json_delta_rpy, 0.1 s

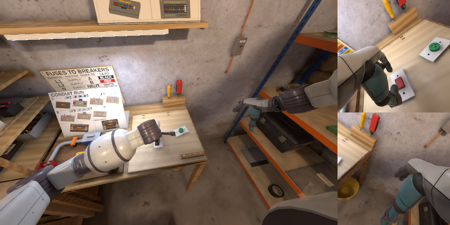R 500 -480 1062, 0 0 -100, 100 0 0, 119, tips 21 -14 152, 30 130 154, 6 130 155. L 535 11 924, 0 0 -100, -100 -1 0, 25, tips 24 -26 133, 25 -90 135, 9 -54 93. Base. Head -8 45. Camera 138 -11 1528, 70 -10 -71, -14 -99 0

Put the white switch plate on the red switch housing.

{"left": {"position": {"x": 0.0, "y": 1.0, "z": -7.8}, "grip": 0.22}}
